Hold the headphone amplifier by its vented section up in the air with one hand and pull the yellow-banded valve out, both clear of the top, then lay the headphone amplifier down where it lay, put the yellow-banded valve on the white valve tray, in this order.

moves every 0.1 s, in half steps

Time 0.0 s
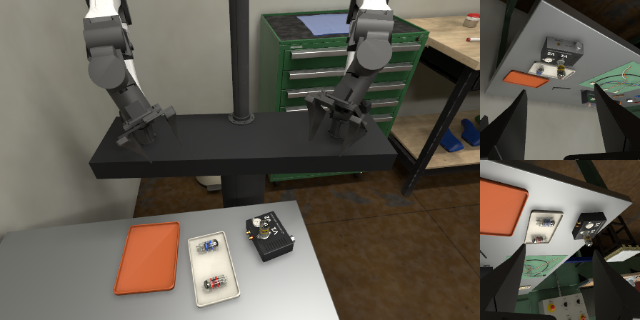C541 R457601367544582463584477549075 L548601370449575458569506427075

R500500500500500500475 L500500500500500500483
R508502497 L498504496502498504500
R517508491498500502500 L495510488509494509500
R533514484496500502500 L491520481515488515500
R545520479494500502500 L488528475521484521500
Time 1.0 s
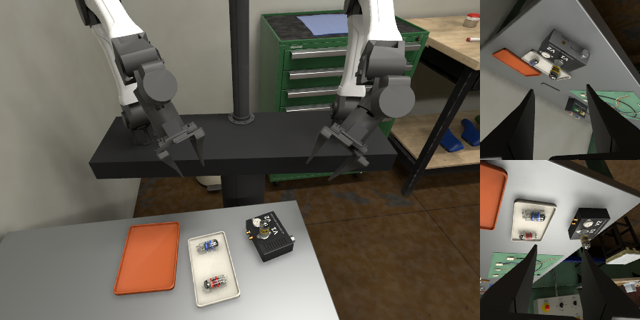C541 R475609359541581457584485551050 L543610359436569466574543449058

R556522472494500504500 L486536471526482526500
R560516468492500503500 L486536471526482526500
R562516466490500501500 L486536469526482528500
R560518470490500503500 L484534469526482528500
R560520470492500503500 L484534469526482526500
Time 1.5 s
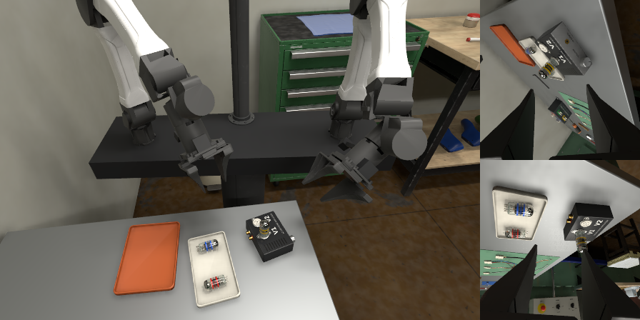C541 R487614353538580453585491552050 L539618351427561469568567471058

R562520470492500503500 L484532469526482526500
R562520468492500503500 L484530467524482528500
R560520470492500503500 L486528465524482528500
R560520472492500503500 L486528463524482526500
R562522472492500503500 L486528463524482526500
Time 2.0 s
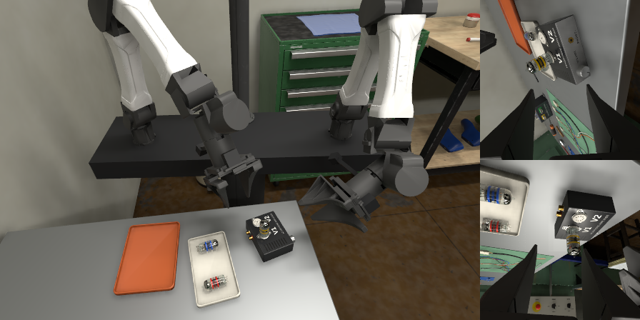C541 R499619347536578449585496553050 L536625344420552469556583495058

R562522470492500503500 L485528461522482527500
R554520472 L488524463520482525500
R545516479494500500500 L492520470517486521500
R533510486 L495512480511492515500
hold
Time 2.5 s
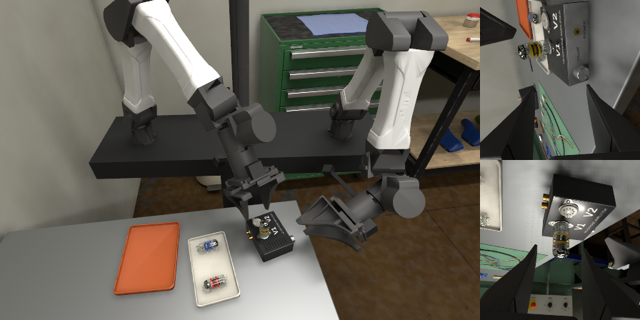C541 R510624342534577446585500553050 L533631337416543466540590516058

hold
hold
R513510489496500500500 L498500498
R519520481492500503500 L494500498
R522530474490498503500 L490502501
R522530474 L488504505500500502500
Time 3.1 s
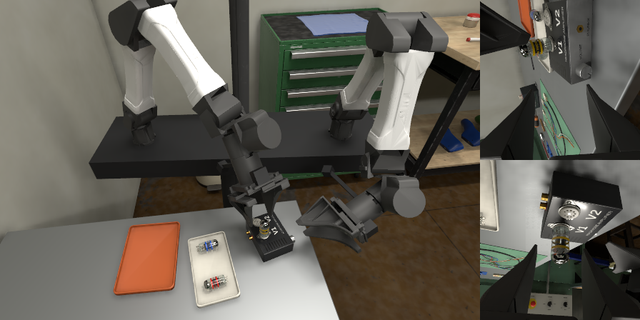C541 R512627339533576444584503554050 L532630336416542466539591515058

R521526477 L487508509
R519520481496500500500 L489510511
L493510509502500500500
R505506490498500500500
hold
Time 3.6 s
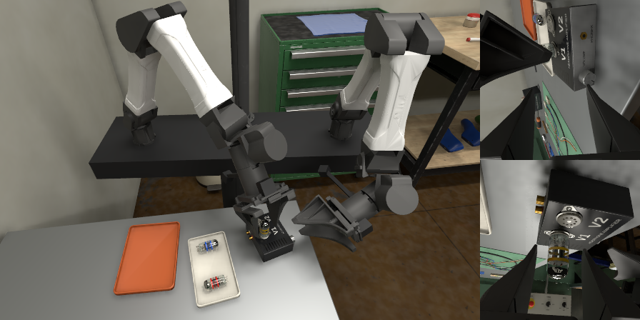C541 R515631336533575442584504553050 L530631337415541466538591514058

R506502496498498500468
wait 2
R506502496500500498500
hold
R508502497500500498496
R506502498
R502500496503500492500
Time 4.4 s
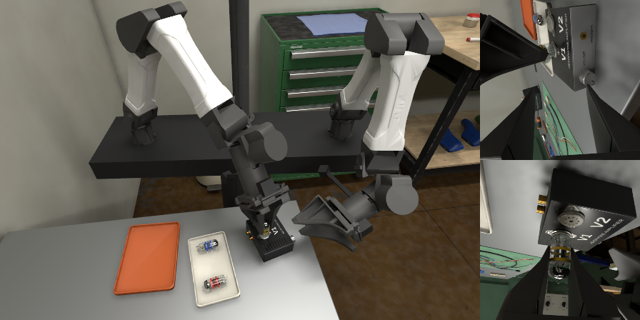C541 R515631336533575442584505554021 L530631337415541466538591514058

R498498496507498484500
R492496497510498475500
R486496495512498469500
R484496495514498465500
R484496495514498465500
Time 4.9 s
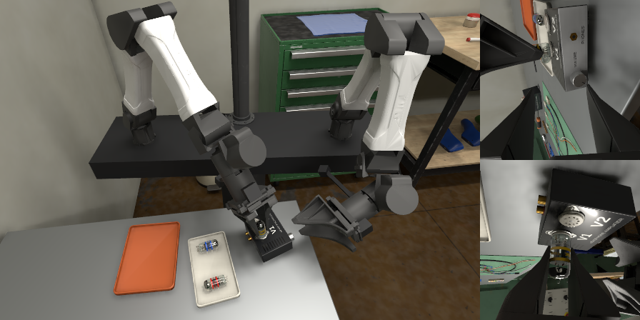C541 R513631335545572447583488554021 L530631337415541466538591514058

R484498495514498465500
R484498497514498467500
R486498497512498473500
R488498499509498479500
hold
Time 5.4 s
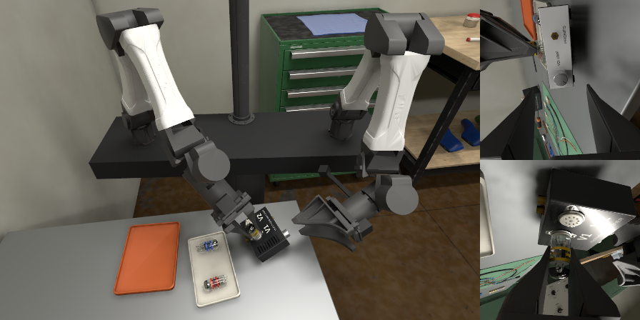C541 R508631333563564456576461552021 L530631337415541466538591514058

R500496500501500492500
hold
R502494500
L498506502
L490510501
L478516497502500502500
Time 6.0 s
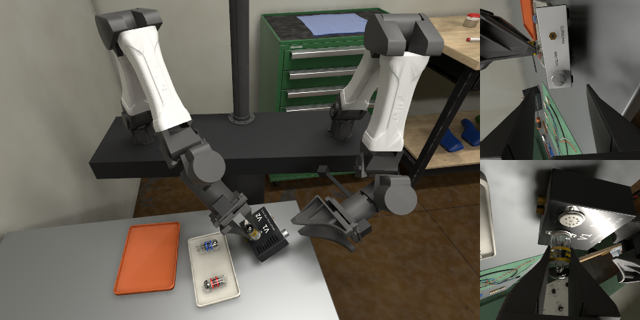C541 R508631333564563456575459552021 L529631337415541466538591514058

L466522494
L459524491
L457522485
L461520481498498500500
L467516482
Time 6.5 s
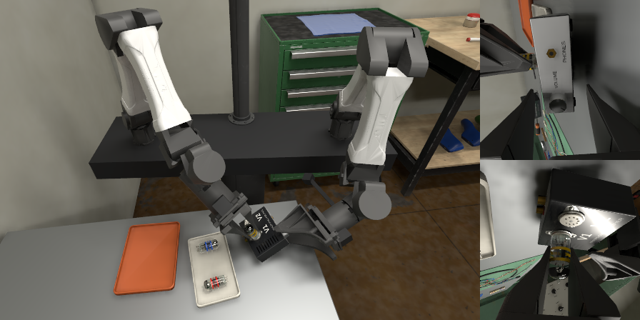C541 R508631333564563456575459552021 L520636335415540466537592515058

L475514488
hold
L494506494
hold
L498504496498500500460
L498504496498500500460
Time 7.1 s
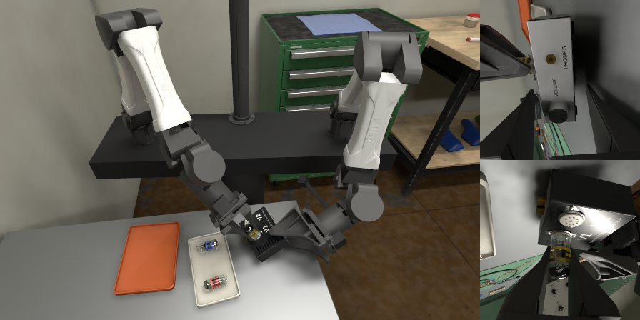C541 R508631333564563456575459552021 L518637335415540466537592515054

L498504496500500500460
L498504496500500500465
hold
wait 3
R502482500 L498486496
R502468500 L496466496498500502500
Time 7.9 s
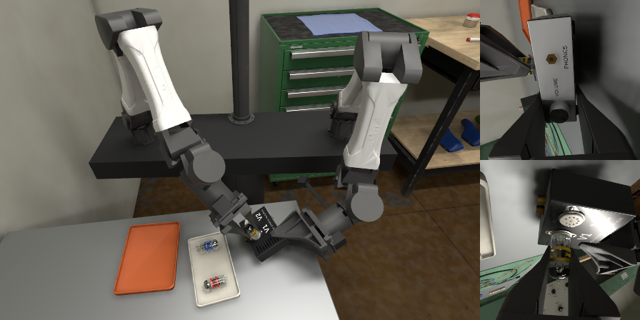C541 R508631334564563456575459551021 L518636335415540467537592515035

R502448500500500498500 L494440496496502504500
R504430496 L493414492492502507500
R504416494 L493394490491504509500
R503412492494500498500 L491388493489504511500
R503402482486504499500 L490410495
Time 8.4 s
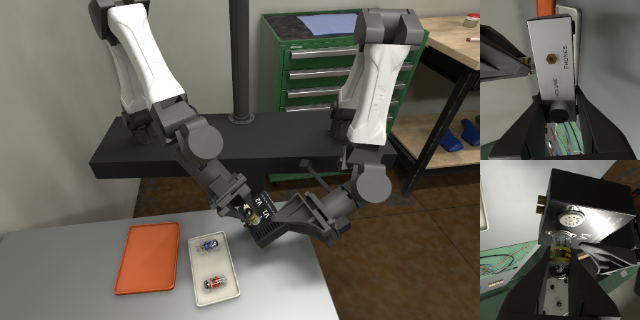C541 R508616334564563456576459551021 L517622335414539467536592515035

R502388466474510498500 L491438493
R503370458466514496500
R509348453459514491500
R515320449453516483500
R518292445446516475500
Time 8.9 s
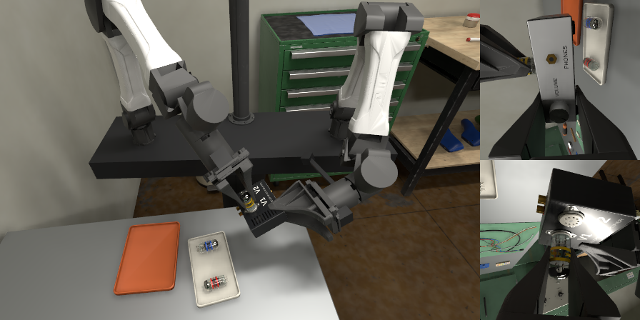C541 R505604333554564446582473550021 L515612334410530468530595506035

R522264440440516468500
R524242438435516460500 L508536505513494487500
R522226436433514452500 L512552507519492481500
R518216439432512444500 L515570511526490472500
R516210441432512440500 L519588515532488468500
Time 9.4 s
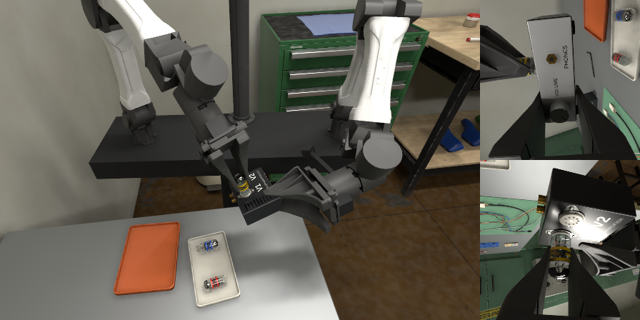C541 R502592332548561437586480547021 L512601332408524470527596496035

R516204441430510438500 L523602517536486466500
R516202441428510437500 L527616516538482463500
R518202441426510437500 L531626516538482461500
R520210443428508437500
hold
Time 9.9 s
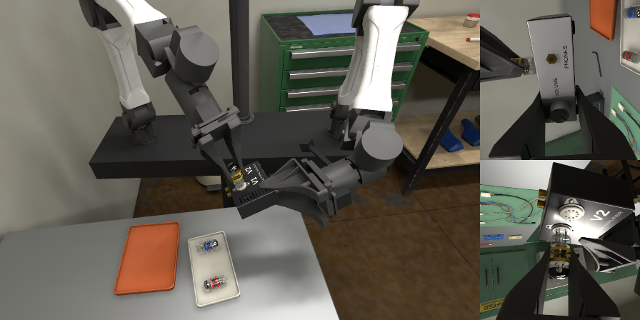C541 R500582331549555433587479546021 L512600331409529469531595497035

hold
L524582523529490480500
hold
R501502490 L499486488
R497524490510506499500 L497492484488504507500
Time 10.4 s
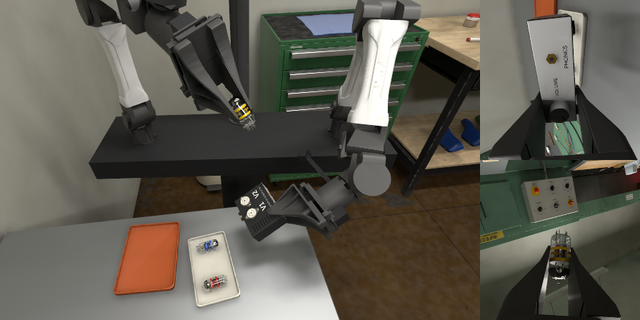C541 R503550326558521421581472552021 L516618335417548470544588517035

R495534490518510497500 L499508482489506511500
R491546493528514494500 L501526484491510517500
R488550493534518492500 L499536488491514519500
R486552493535520490500 L499538490491514519500
R485550491535520488500 L497532490491514517500
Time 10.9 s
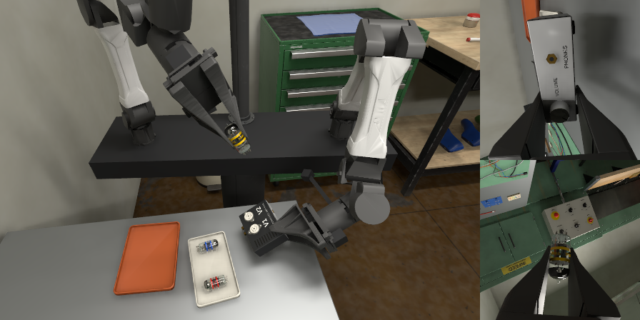C541 R501562325550538422584456533021 L518632334414543473540590514035

R485548491535520488500 L497522490491510513500
R485548491535518490500 L497514490493506509500
R488550493535518490500 L497506492494504506500
R490548495535518490500 L498506494496502502500
R490550497537518490500 L496508494500500496500
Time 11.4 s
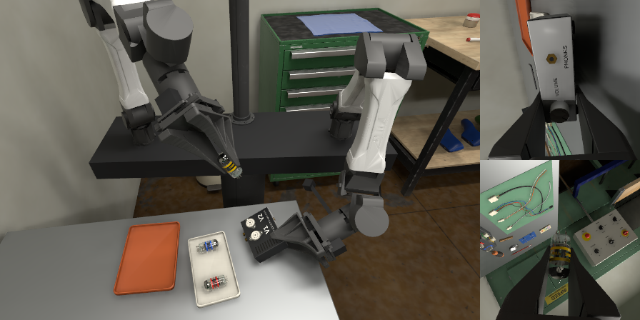C541 R497575324542556429582443504021 L518637333412541475539591511035

R488550495537518490500 L495508492503500490510
R488550495537518488500 L495510492507498480500
R488550497535518488500 L494508494506498474509
R490550497535518490500 L492494495504500472500
R490550497537518490500 L496494494504502472510
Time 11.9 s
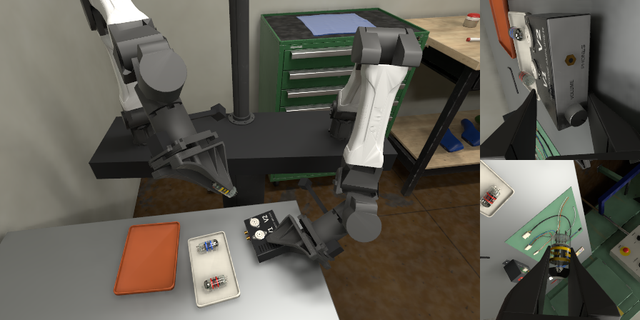C541 R494587324539572443575439475021 L517638333421556477554583516063

R490552497537518490500 L504494498505502478500
R488552497537518490500 L520502505505500484500
R488552497537518488500 L531496510503498490500
R490550497537518488500 L543490513502498494500
R490550497535518490500 L553474515
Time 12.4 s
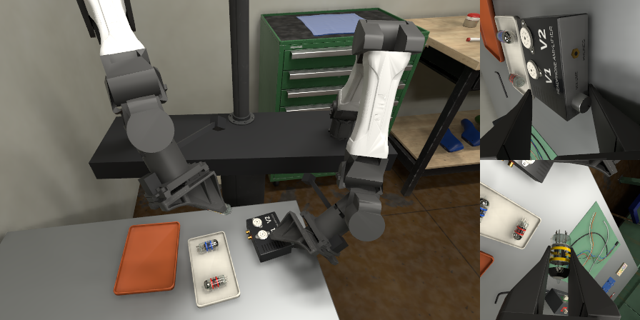C541 R492600324539583461564445446021 L523639335427565479562576518064

R490550497537518490500 L559454516500500498503
R490550497537518488500 L562430524498500498500
R490550497537518488500 L560418536500500498500
R490550497537518490500 L555418539502500498500
R490548497537518490500 L546430535502502498500
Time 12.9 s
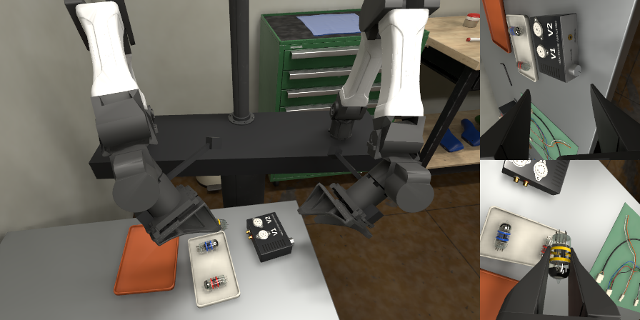C541 R489612324542589481550460423021 L537623341429567479565574519067

R490548497537518490500 L528454524
R490550499537518488500
R490550497537518488500
R490550497537518488500 L500486494
R490550497537518490500
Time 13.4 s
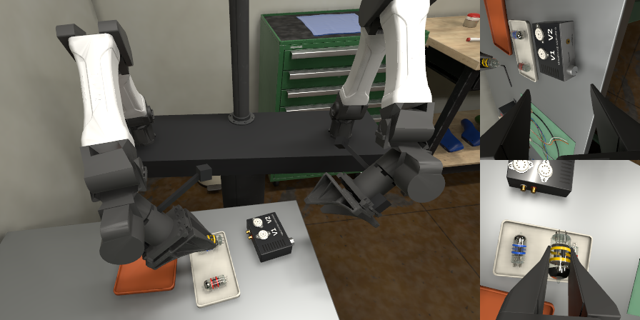C541 R486624323550587501534482408021 L540620343430568480566573520067

R490548499537518490500
R492542499531516490500
R494532498526512492500
R498518498516508495500
R500508496
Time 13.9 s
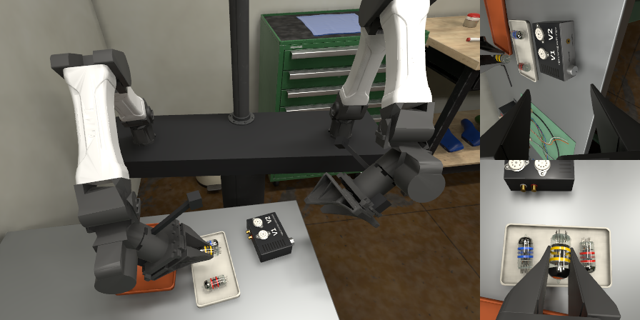C541 R485632323555583513525499403021 L540620343430568480566573520067

R500504498504502498500
R500504498
hold
R500504498
R496514498502498500500
R494526498502494500500
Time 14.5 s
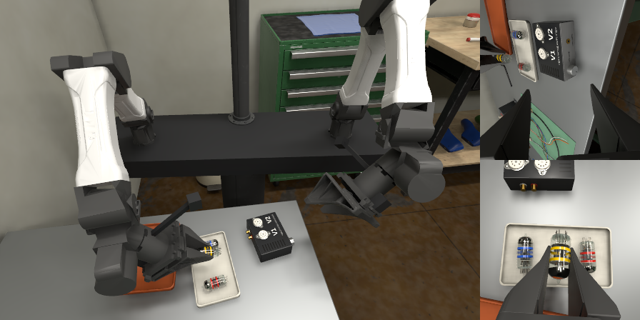C541 R485633323555582514526499403021 L540620343430568480566573520067

R492538501502492500500
R494542500502494502500
R496542500
R496540496
R496536496
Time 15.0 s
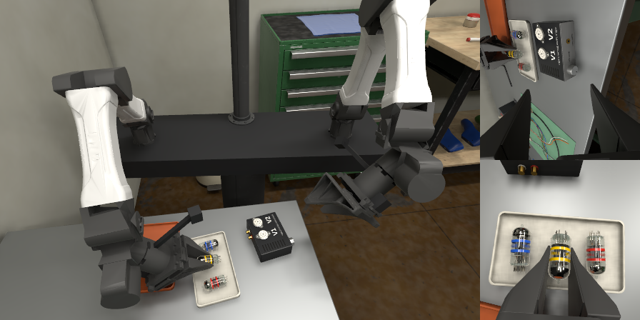C541 R484641323554583516529500404021 L540620343430568480566573520067

R496530500
R496522502
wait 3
R496510504
R498506502502500500515
R498506502
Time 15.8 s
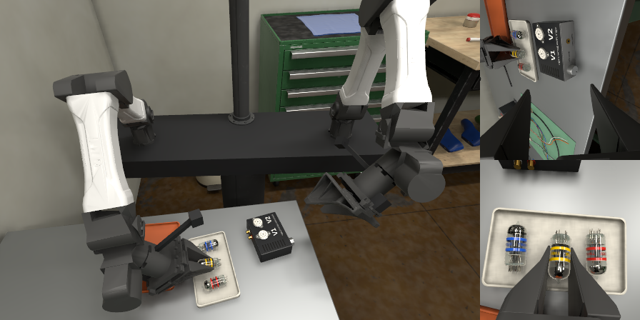C541 R484643323554583516529499404021 L540620343430568480566573520067

hold
hold
R498504502
R496494500
R494480500
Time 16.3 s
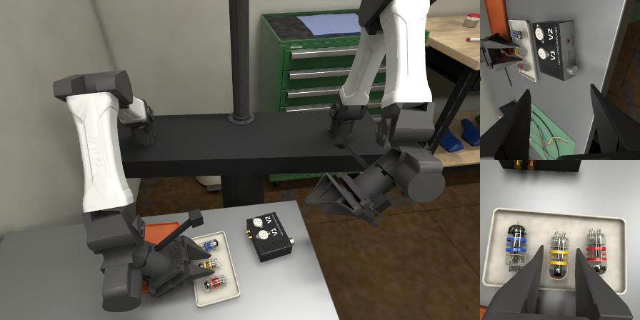C541 R484643323554583516529500404036 L540620343430568480566573520067

R492462497
R489440491498500498500
R485418485
R481404485494500496500
R473390488
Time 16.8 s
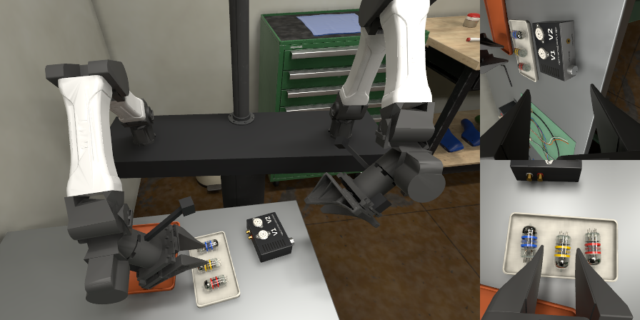C541 R481631323554582518529502404036 L540620343430568480566573520067

R467386492
R470396496
R476418498
R486448497
R494470496
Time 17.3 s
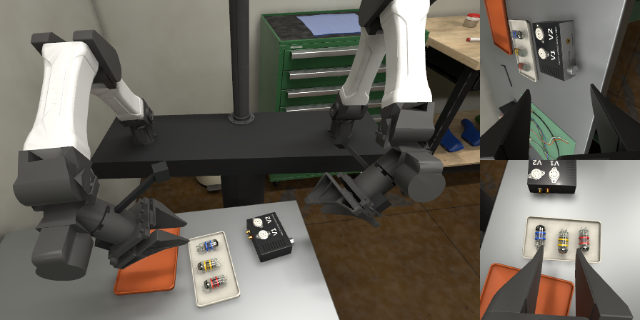C541 R475613323554582518529502404036 L540620343430568480566573520067

R498482496
hold
hold
hold
hold
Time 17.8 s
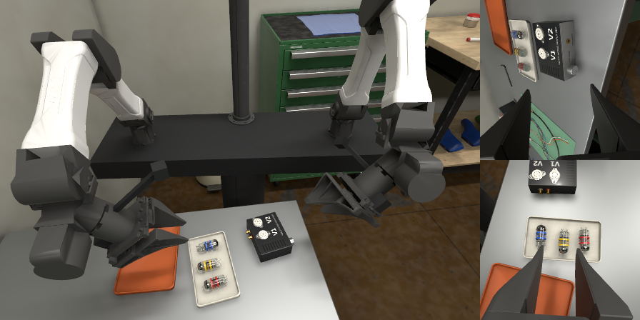C541 R474612323554582519529502404036 L540620343430568480566573520067

hold
hold
hold
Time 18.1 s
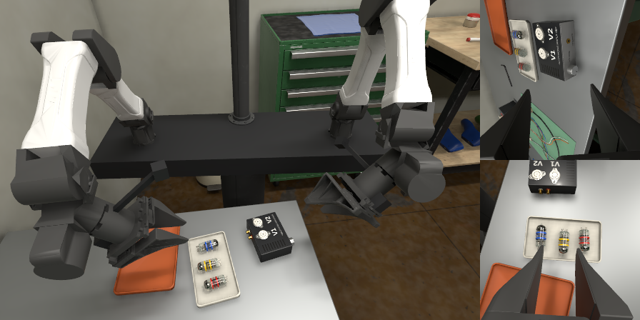C541 R474612323554582519529502404036 L540620343430568480566573520067

hold
hold
hold
hold
hold
hold
hold
hold
L500488496
done
